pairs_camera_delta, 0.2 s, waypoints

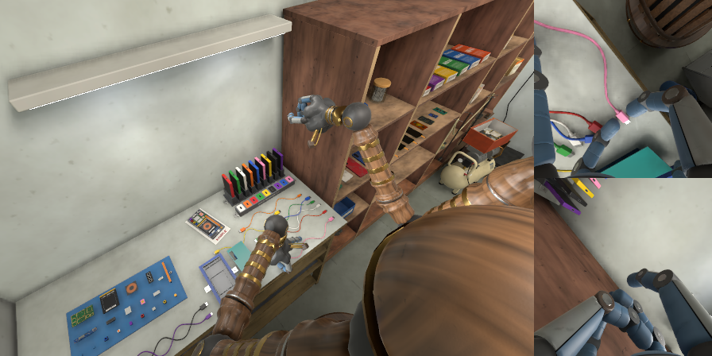R 117 -250 968, -52 -24 82, -27 -86 -43, 0, tips 0 33 117, 22 0 179, 0 -8 151, -22 0 179. L 39 355 1049, 3 68 74, 69 52 -51, 21, tips 0 20 162, 145 0 158, 0 -21 163, -146 0 158. Base. Camera 1020, -3 -67 -74

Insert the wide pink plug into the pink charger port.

R: position x=+0 y=+0 z=+0 rotation rx=+0.1 ry=+0.0 rz=+0.0 thumb thumb_x=+0 thumb_y=+2 thumb_z=+5 index index_x=+1 index_y=+0 index_z=+0 middle middle_x=+0 middle_y=-13 middle_z=-11 ring ring_x=-1 ring_y=+0 ring_z=+0 | L: position x=+2 y=+4 z=-1 rotation rx=+0.1 ry=+0.0 rz=+0.0 grip=+1 thumb thumb_x=+0 thumb_y=+0 thumb_z=+0 index index_x=+1 index_y=+0 index_z=-1 middle middle_x=+0 middle_y=+0 middle_z=+0 ring ring_x=+0 ring_y=+0 ring_z=+0 | base forward=+0 left=+1 turn_left=+0.0
